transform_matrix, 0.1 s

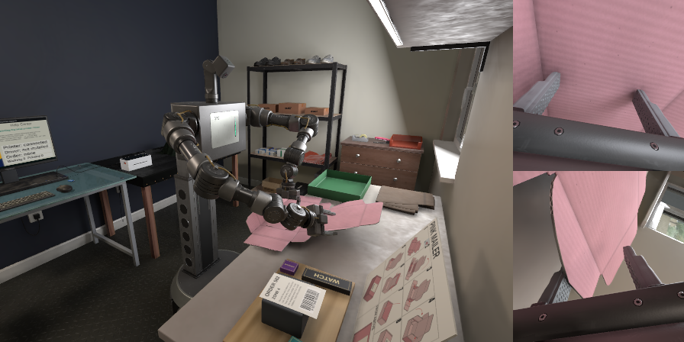R 729 -78 865, 47 80 -37, -33 55 77, 66. L 462 55 779, 10 -25 -96, 99 8 9, 99. Base. Camera 978 -995 1374, -53 79 -31, 83 55 0
right matrix: -0.819 -0.332 0.468 0.729 0.237 0.548 0.802 -0.078 -0.523 0.768 -0.370 0.865; gripper: 0.066
left matrix: -0.053 0.993 0.103 0.462 0.965 0.077 -0.249 0.055 -0.255 0.087 -0.963 0.779; gripper: 0.099
base: 0.000 0.000 0.000

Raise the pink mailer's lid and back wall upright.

right matrix: -0.780 -0.483 0.398 0.724 0.131 0.496 0.858 -0.078 -0.612 0.722 -0.324 0.872; gripper: 0.062
left matrix: -0.070 0.997 0.039 0.463 0.964 0.077 -0.253 0.055 -0.255 0.020 -0.967 0.772; gripper: 0.100
